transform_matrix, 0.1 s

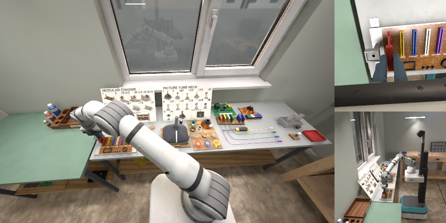R 435 587 106, 3 0 -100, 2 -100 0, 11. Base. Camera 4 146 771, 69 -4 -72, -5 -100 0
matrix: 0.999 0.019 0.028 0.435 0.019 -1.000 -0.004 0.587 0.028 0.005 -1.000 0.106; gripper: 0.011
base: 0.000 0.000 0.000

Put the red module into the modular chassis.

matrix: 0.999 0.019 0.030 0.435 0.019 -1.000 -0.004 0.588 0.030 0.004 -1.000 0.105; gripper: 0.000
